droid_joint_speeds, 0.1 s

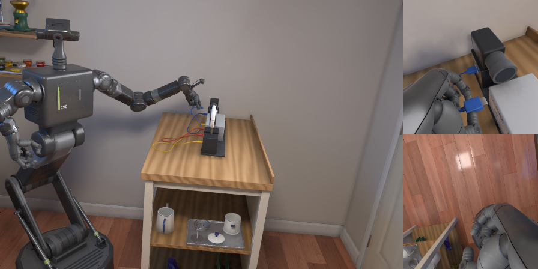R joints -15 58 41 133 89 -102 134, 304 -332 156, 37 79 -49, -1 -53 -85, 11, tips 17 29 107, 18 65 108, 6 44 74, -10 40 66, -22 39 60. L joints -1 58 40 88 13 -96 93, 294 774 129, 41 20 -89, 53 -85 5, 8, tips 17 -31 107, 20 -62 108, 6 -45 63, -10 -43 56, -22 -41 51. Torso joints 326. Base. Camera 1529 -1120 812, -50 79 -35, 82 56 9

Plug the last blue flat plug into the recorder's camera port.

[0.00, 0.00, 0.00, 0.00, 0.00, 0.00, 0.00, 0.89, 0.000, 0.000, 0.000, 0.000, 0.000, 0.000, 0.000, 0.000, 0.000, 0.000, 0.000, 0.000, 0.000, 0.000, 0.000, -0.13, -0.29, -0.21, -0.11, -0.36, 0.49, 0.22, 1.00, 0.000, 0.000, 0.000, 0.000, 0.000, 0.000, 0.000, 0.000, 0.000, 0.000, 0.000, 0.000, 0.000, 0.000, 0.000, 0.001, 0.000, 0.000, 0.00]
